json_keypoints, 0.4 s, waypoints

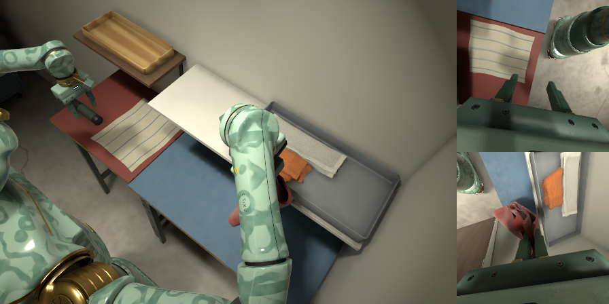R 436 -362 1344, 30 -12 -95, 95 -1 30, 9. L 409 306 1068, -2 -16 -99, -100 2 1, 60. Base. Camera 96 -479 1960, 45 29 -84, 60 -80 5
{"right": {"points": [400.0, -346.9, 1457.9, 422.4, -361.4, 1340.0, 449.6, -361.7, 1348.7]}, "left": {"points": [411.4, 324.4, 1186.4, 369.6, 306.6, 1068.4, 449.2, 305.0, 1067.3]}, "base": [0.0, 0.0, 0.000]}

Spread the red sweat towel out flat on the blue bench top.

{"right": {"points": [432.8, -350.3, 1458.7, 457.0, -364.9, 1341.4, 481.0, -365.2, 1349.1]}, "left": {"points": [411.5, 324.4, 1186.6, 369.7, 306.6, 1068.6, 449.2, 305.0, 1067.5]}, "base": [0.1, 0.0, 0.000]}
